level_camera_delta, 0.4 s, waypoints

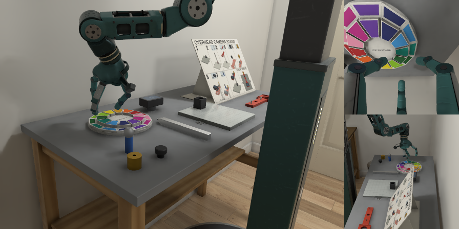R -202 239 780, -30 92 26, -92 -20 -35, 72, tips 0 -45 153, 39 23 153, -37 21 152. Base. Camera 317, 2 32 95, 100 -5 0

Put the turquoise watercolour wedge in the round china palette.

R500498500500500500505t500499500i502501500m496502500 B500500500
